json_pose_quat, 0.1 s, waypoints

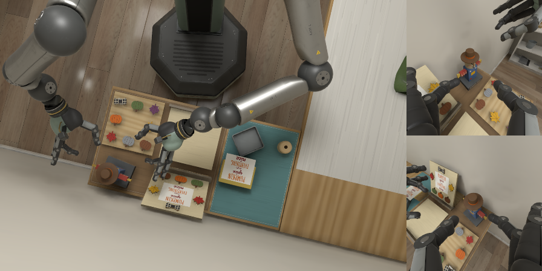R 603 -315 280, 66 35 -67, 47 -88 1, 55, tips 0 -38 145, 23 101 130, 0 34 146, -23 101 130. L 600 -134 241, 41 -78 -48, -89 -45 -4, 63, tips 0 46 145, 23 -101 130, 0 -35 146, -23 -101 130. Base. Camera 615 48 1454, -6 0 -100, -6 100 1
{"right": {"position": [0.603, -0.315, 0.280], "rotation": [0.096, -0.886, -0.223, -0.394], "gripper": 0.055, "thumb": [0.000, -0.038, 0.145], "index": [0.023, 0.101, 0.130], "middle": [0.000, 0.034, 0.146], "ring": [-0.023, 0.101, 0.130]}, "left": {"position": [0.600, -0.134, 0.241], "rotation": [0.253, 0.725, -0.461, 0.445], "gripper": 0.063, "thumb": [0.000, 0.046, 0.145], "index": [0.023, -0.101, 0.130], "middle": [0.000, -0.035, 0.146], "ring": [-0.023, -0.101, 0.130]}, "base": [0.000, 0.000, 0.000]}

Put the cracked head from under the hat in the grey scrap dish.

{"right": {"position": [0.629, -0.300, 0.260], "rotation": [0.094, -0.887, -0.208, -0.402], "gripper": 0.054, "index": [0.023, 0.102, 0.130], "middle": [0.000, 0.034, 0.147], "ring": [-0.023, 0.102, 0.130]}, "left": {"position": [0.622, -0.175, 0.213], "rotation": [0.247, 0.744, -0.412, 0.464], "gripper": 0.064, "thumb": [0.000, 0.043, 0.145], "index": [0.023, -0.103, 0.129], "middle": [0.000, -0.040, 0.147], "ring": [-0.023, -0.103, 0.129]}}
